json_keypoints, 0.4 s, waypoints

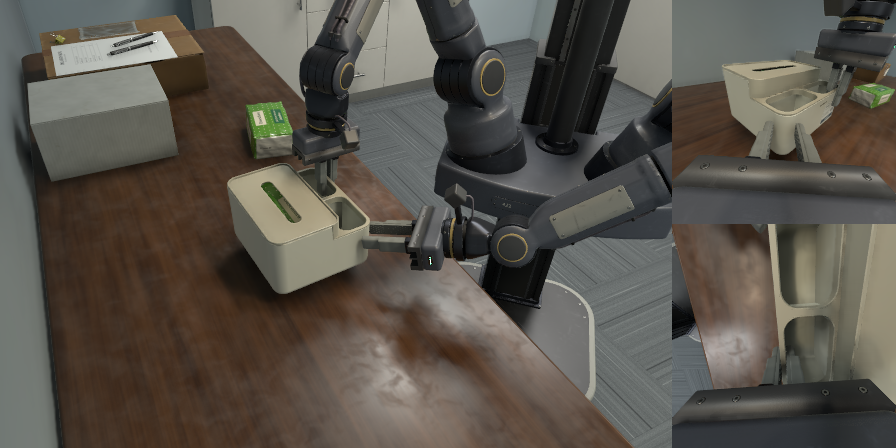R 336 -404 96, 1 -1 -100, 76 -65 1, 6. L 440 -284 94, 1 -98 -21, -100 -1 1, 29. Camera 1136 -117 685, -74 -25 -62, -32 95 1
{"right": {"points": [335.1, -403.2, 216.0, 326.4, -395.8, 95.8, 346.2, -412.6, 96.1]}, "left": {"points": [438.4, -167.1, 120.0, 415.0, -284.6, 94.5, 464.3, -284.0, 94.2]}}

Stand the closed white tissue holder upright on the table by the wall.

{"right": {"points": [464.6, -503.8, 217.6, 456.3, -500.3, 97.3, 478.3, -510.1, 98.0]}, "left": {"points": [501.4, -255.2, 121.4, 509.4, -374.7, 95.7, 556.5, -361.5, 95.6]}}
